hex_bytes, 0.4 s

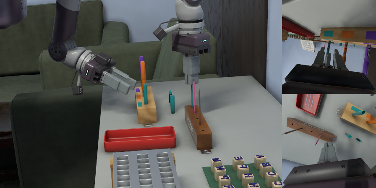R 112 348 1174, 0 100 -1, -59 0 81, 3. L -57 375 1234, 82 43 -37, 41 0 91, 30. Base. Camera 466, -2 31 95, 100 6 0

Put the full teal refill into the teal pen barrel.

8017F975F800800800FFF800800800800800800AE3800800800
